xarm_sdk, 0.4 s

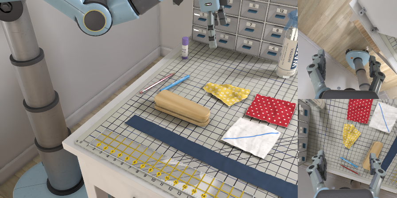R 618 -283 215, 24 -1 -97, -47 -88 -10, 104. L 615 241 140, 0 0 -100, 0 -100 0, 104. Camera 265 -1106 665, 13 78 -61, 98 -20 -4
right.set_servo_cartesian([618.4, -283.4, 215.3, -173.9, -12.2, -29.5])
right.set_gripper_position(850)
left.set_servo_cartesian([615.1, 241.3, 140.1, -180.0, 0.1, 0.0])
left.set_gripper_position(850)

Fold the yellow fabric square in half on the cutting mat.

right.set_servo_cartesian([617.6, -283.2, 209.7, -173.9, -12.2, -29.5])
left.set_servo_cartesian([614.9, 240.7, 133.5, -180.0, 0.0, 0.0])
